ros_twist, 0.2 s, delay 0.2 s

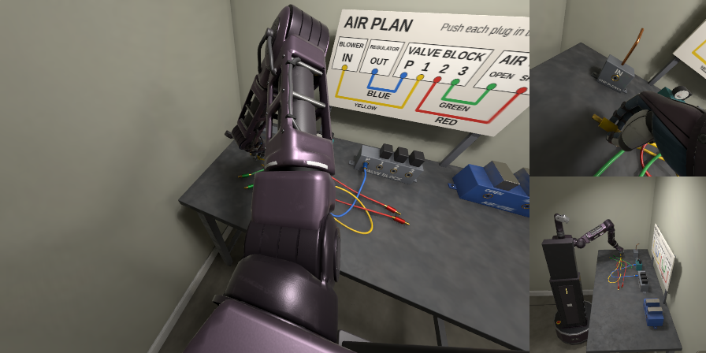R 274 -574 55, 14 -6 -99, -34 -94 1, 10, tips 13 27 104, 20 51 105, 5 48 105, -8 34 48, -18 34 43. Base. Head -71 48. Camera 76 -78 530, 22 -63 -74, -95 -32 0

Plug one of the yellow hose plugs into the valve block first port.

twist: {linear: {x: -0.125, y: 0.014, z: 0.025}, angular: {x: 0.06, y: -0.05, z: -0.63}}
gripper: {position: 0.000}
thumb: {thumb_x: 0.002, thumb_y: 0.008, thumb_z: -0.003}
index: {index_x: -0.002, index_y: -0.005, index_z: 0.000}
middle: {middle_x: 0.000, middle_y: -0.005, middle_z: -0.002}
ring: {ring_x: -0.005, ring_y: 0.005, ring_z: -0.005}
little: {little_x: 0.000, little_y: 0.000, little_z: 0.000}
cmd_vel: {linear: {x: 0.000, y: 0.000}, angular: {z: 0.00}}
head: {pan: 0.00, tilt: 0.00}
